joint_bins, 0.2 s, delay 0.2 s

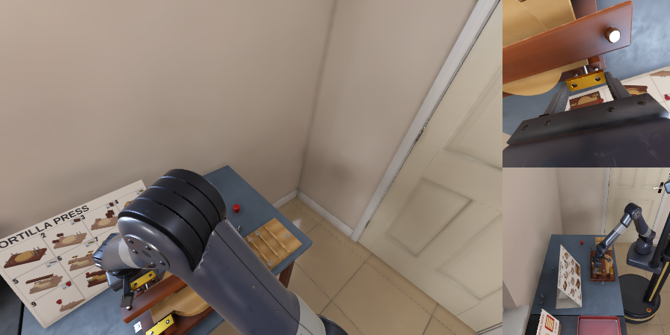R joints -54 43 87 -9 40 37, 376 394 912, 18 8 -98, -40 92 0, 69. Torso joints 527. Base. Camera 24 135 1566, 76 -20 -61, -25 -97 0

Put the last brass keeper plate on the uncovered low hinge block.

128 129 128 127 129 131 137 128 128 128 128
